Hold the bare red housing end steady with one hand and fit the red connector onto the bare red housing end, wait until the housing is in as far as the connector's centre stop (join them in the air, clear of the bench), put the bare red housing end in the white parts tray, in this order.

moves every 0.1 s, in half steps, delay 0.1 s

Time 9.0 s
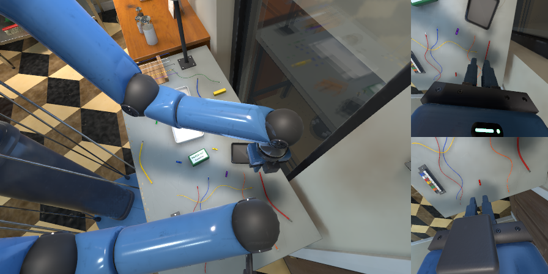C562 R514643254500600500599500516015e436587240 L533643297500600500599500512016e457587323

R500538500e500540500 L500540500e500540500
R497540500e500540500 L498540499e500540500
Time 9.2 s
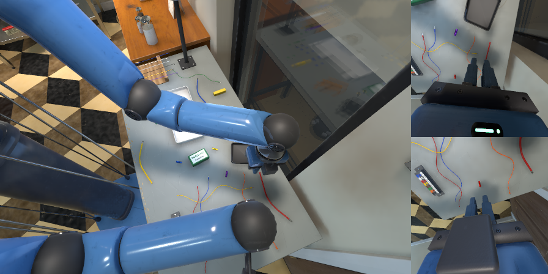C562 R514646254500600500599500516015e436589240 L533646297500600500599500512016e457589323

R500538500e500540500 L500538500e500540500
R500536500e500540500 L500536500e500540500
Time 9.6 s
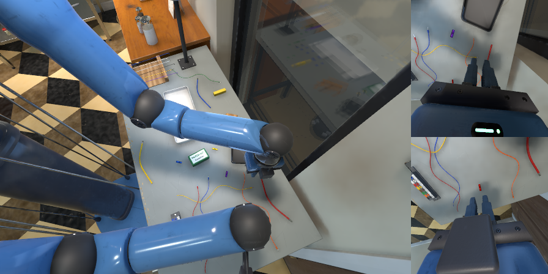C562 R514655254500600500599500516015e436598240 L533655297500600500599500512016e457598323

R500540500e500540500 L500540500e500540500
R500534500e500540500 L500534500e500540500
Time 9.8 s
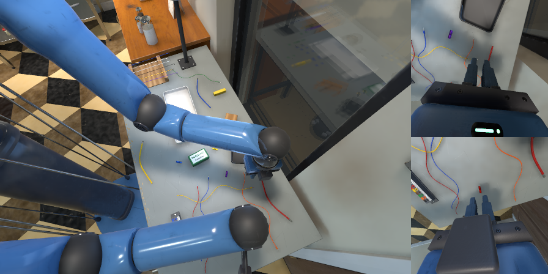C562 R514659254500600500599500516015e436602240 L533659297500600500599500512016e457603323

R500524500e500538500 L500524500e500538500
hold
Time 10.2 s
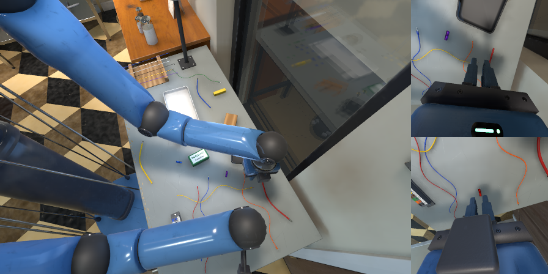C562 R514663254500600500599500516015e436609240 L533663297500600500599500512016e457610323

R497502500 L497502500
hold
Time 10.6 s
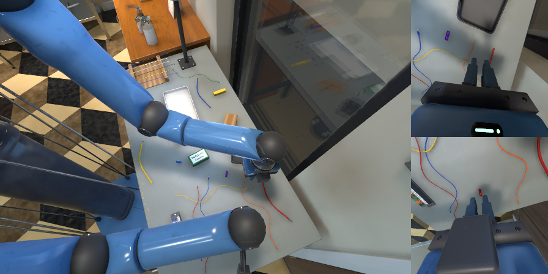C562 R514664254500600500599500516015e436609240 L533664297500600500599500512016e457610323

R499538507500496500500 L537518499
R499552507 L542532498500498500500
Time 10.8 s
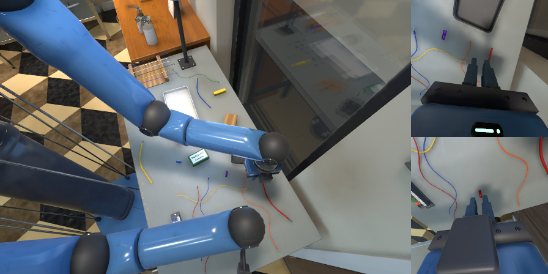C562 R514667255500600500599500517015e436609240 L535665297500600500599500512016e459609323

R501554506 L535544497
R499542502 L521544499
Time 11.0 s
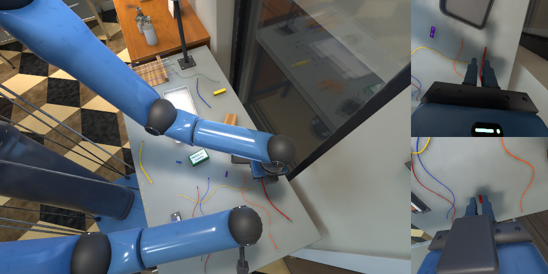C562 R514674256500600500598500518015e436609240 L541671296500600500599500513016e465605321

R497524500 L507536501
R497512500 L499526502
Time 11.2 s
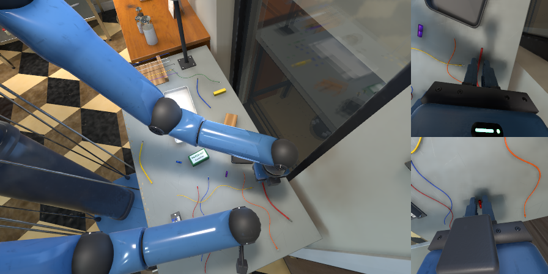C562 R514677256500600500598500518015e436609240 L542674296500600500599500513016e466604321

L497518500
R500500500 L498512499
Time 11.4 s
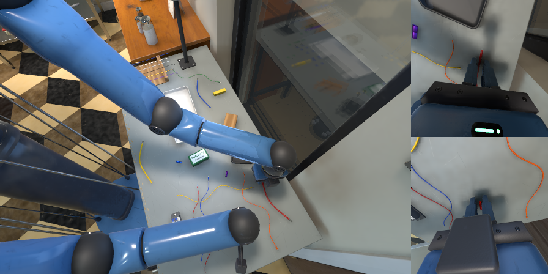C562 R514678256500600500598500518015e436609240 L542677297500600500599500513016e467604321

L500506500
L500502500
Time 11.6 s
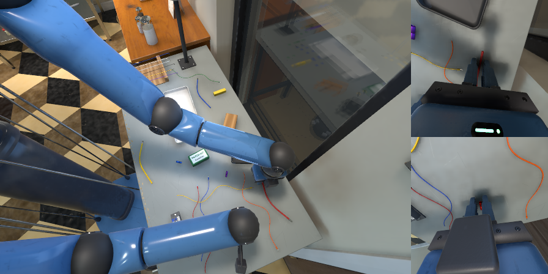C562 R514678256500600500598500518015e436609240 L542678296500600500599500513016e467604321

hold
R500500500500500500485 L500502500500500500484
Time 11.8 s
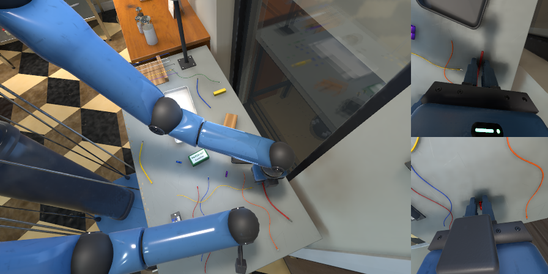C562 R514678256500600500598500517015e436609240 L542678296500600500599500513016e467604321

hold
hold
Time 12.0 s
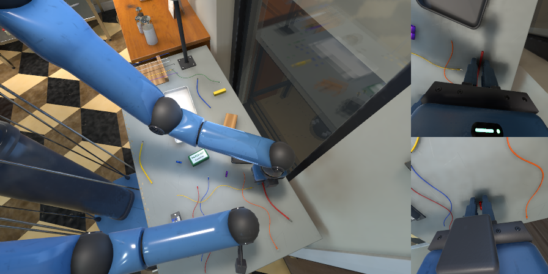C562 R514678256500600500598500517015e436609240 L542678296500600500599500513016e467604321

hold
hold
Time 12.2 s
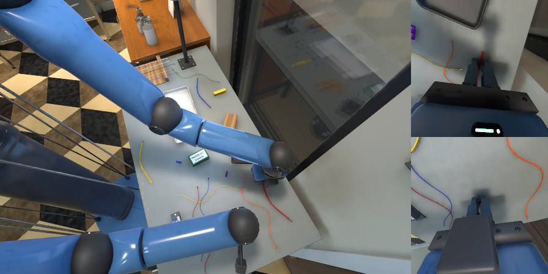C562 R514678256500600500598500517006e436609240 L542678296500600500599500513007e467604321

hold
hold
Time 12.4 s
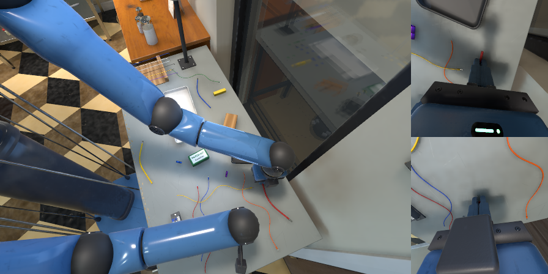C562 R514678256500600500598500517006e436609240 L542678296500600500599500513004e467604321

hold
R500490500 L500490500
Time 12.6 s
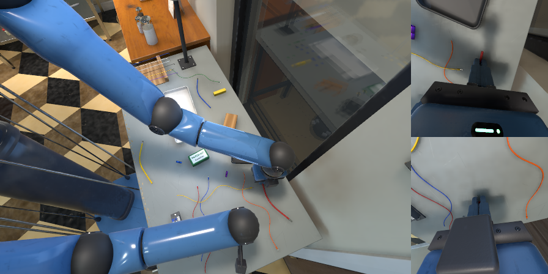C562 R514678256500600500598500517006e436609240 L542678296500600500599500513004e467604321

R500478500 L500478500
R502468501 L500464500
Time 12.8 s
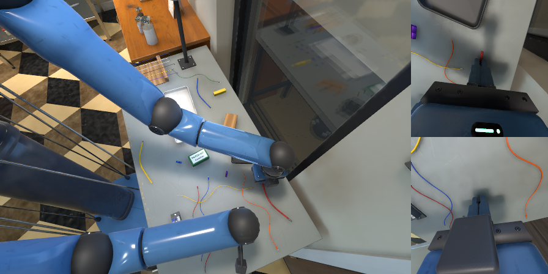C562 R514676256500600500598500517006e436609240 L542676296500600500599500513004e467604321

R502462504502502501500 L496454499
R506452515511510506500 L486442499500508497500
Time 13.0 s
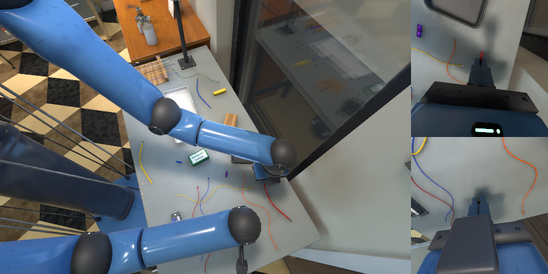C562 R514673256500600500598500517006e436609240 L542672296500600500599500513004e466604321

R509444527521518509500 L477438497501518493500
R515438540533528513500 L471444495502534484500
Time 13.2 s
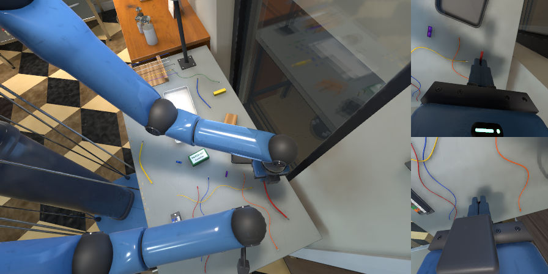C562 R515667258498600506599502512006e437609240 L540665296502600500600498509004e464606322

R518434548540534517500 L467450494504550475500
R519430553544536522500 L461456495507560472500
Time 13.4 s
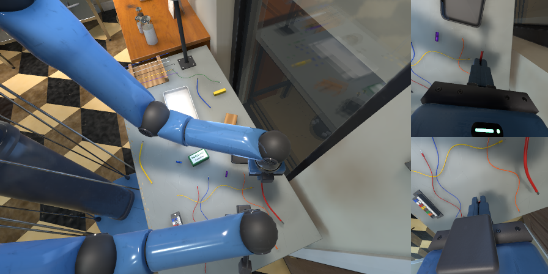C562 R517660263494598520600506501006e440607240 L537659296510600500599490493004e458609322

R521430557544534525500 L458458495508560471500
R522428556544532528500 L456460491509560469500
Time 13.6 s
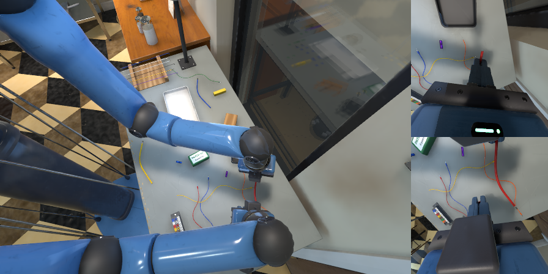C562 R519652269489592536598516489006e445604239 L532654295521598499593480470004e450613324

R522428556544532528500 L456460491512560469500
R525426555545530530500 L456458491515558468500
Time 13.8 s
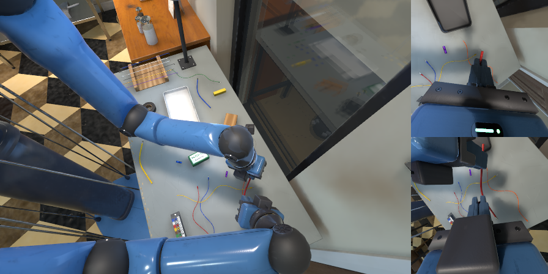C562 R522642277485581556593532480006e451599237 L526649294534594496578469445004e437618328

R525424555545528533500 L455458490516556467500
R522422556544524535500 L455458490517556465500
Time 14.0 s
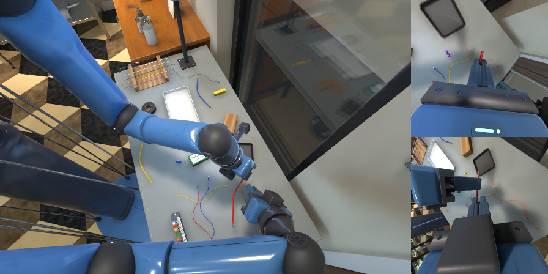C562 R524636282482572567587543477006e454597236 L522645293542590495565466432004e433619329

R519426556544522535500 L455456490519554464500
R507440552540518534500 L458460492518546468500
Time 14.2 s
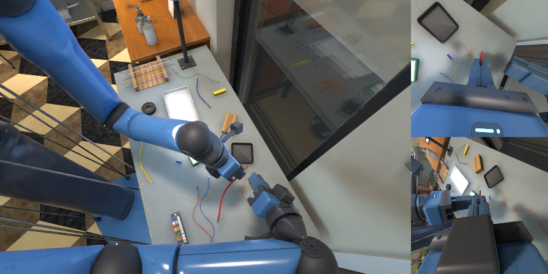C562 R526628288480557580578558478006e457594236 L517640292552585491544464418004e424620333

R492460545533514529500 L465468493516536474500
R479488529527508521500 L472476493510520485500
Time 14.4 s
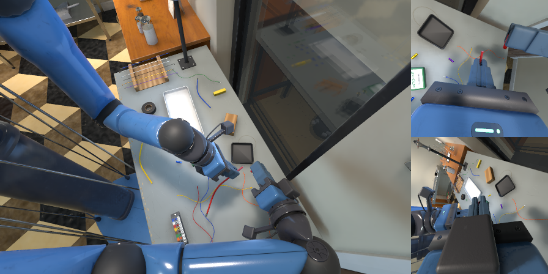C562 R527622293479543588569570483006e459592236 L513636291560579487526466410004e417620337

R472510513519504515500 L478482495
R473518504509502507500 L487490497
